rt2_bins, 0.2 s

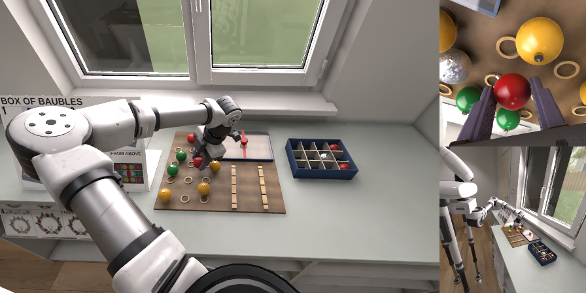R 647 210 49, -12 38 -92, -67 -71 -21, 39. Base. Head 16 45. Camera 248 22 560, 68 19 -71, 28 -96 0

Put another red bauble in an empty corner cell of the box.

0 116 132 129 117 105 133 170 128 128 128 128 128
